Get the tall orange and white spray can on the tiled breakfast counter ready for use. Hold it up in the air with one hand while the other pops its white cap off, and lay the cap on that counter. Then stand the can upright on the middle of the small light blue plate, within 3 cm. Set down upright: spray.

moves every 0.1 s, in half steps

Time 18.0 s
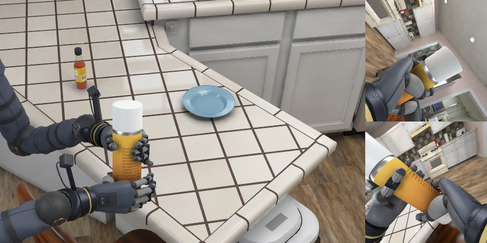C539 R476743496529539588596488474072t515501624i521588626m504588625r488588622l473586609e366743430 L475716492508459409400497493032t516485623i521433624m504443624r488438620l472404607e391782568

R499500502i500496500m500495500r500495500l500495500
Ri500496500m500495500r500495500l500496500
Ri500496500m500495500r500495500l500495500
Ri500496500m500495500r500495500l500495500 Lt500474496l501498499
Ri500496500m500495500r500495500l500495500
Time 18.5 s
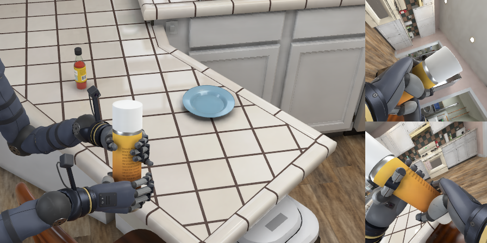C539 R476743496529539587596488474065t515501624i521582626m504580625r488581622l473577609e366743430 L475716492508459409400497493032t516485623i521433624m504443624r488438620l472404606e391782569

Ri500495500m500495500r500495500l500495500
Ri500495500m500495500r500495500l499500500
Ri500495500m500495500r500495500l500501500 Ll500498499
Ri500495500m500495500r500495500
Ri500495500m500495500r500495500
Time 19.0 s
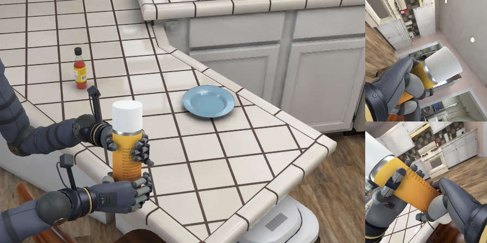C539 R476743496529539588596488474058t515501624i521575626m504572625r488573622l472577609e366743430 L475716492508459409400497493032t515485623i521433624m504443624r488438620l472402606e391782568

Ri500494500m500495500r500495500
Ri500494500m500495500r500495500 Ll501498499
Ri500494500m500495500r500495500
Ri500494500m500495500r500499500
Ri500500499m500495500r500501500 Lm500506498l500497498
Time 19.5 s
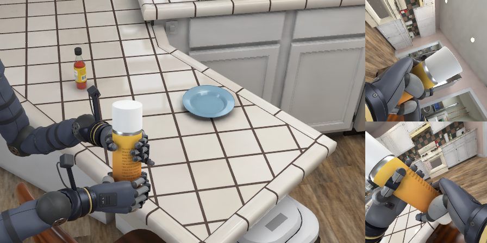C539 R476743496529539588596488474052t515500624i521568626m504565626r488568622l472577609e366743430 L475716492508459409400496493031t515485623i521433624m504443624r488438620l472401605e391782568

Rm500495500 Lm501507497l500502501
Rt500505500i500496499m500499499r500499499
Rt501520500i500488498m500496498r500497499l500499500 Ll500499500
Rt502534497i499482495m500492496r500496499l500498500 L498498499501500498500
Rt502538495i499479494m500489496r500495499
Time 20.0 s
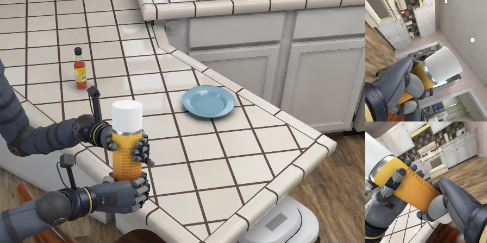C539 R476743496529539587596488474043t515507624i521567625m504563625r488569621l472577609e366743430 L475716492508459409400497493031t515485623i521433624m505443624r488438620l472401605e391782568

Rt502534495i499479493m500489495r500494498l500497500
Rt502530496m501489495r501493498
hold
Rr501494499l501496500
L497498501t500484499i500509498m500505498r500503499
Lt500497500i500502500m500501500r500501500
Lt500501500i500499500m500499500r500499500l500499500
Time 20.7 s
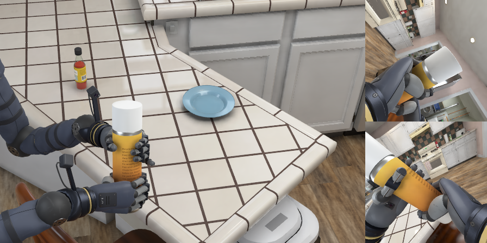C539 R476743496529539587596487474038t515511623i521566624m505562625r488567622l473576609e366743430 L475716492508459409400497493035t515487623i521432625m505442625r487437621l472400605e390782568

Lt500502500i500498500m500498500r500498500l500498499
Lt500502500i500497500m500497500r500496500l500498499
R498496499 L498498499500500500500t500504500i500493500m500491500r500491500
Lt501514500i500482500m500474500r500483501l500498499
Lt501517501i500477500m500476501r500478501l501498499
